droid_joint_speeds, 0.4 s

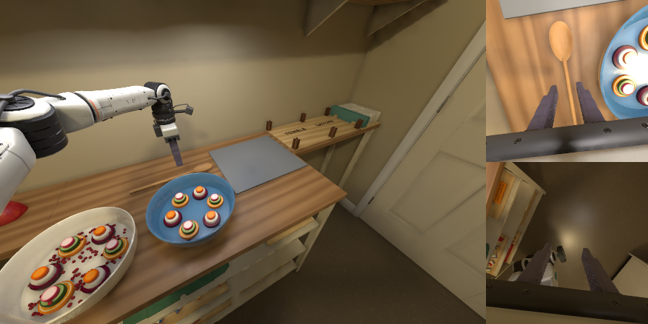R joints 118 77 -89 111 -73 114 64, 356 -388 1091, 0 0 -100, -44 -90 0, 60. L joints 101 40 -112 49 -74 85 -40, 595 413 940, 0 0 -100, -72 -69 0, 37. Torso joints 356. Base. Head 15 38. Camera 153 22 1338, 76 20 -61, 26 -97 0

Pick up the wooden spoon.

[0.00, 0.00, 0.00, 0.00, 0.00, 0.00, 0.00, 0.53, -0.28, -0.06, 0.01, -0.06, -0.02, -0.26, 0.03, 0.73, 0.000, 0.000, 0.000, 0.000, 0.00, 0.00]
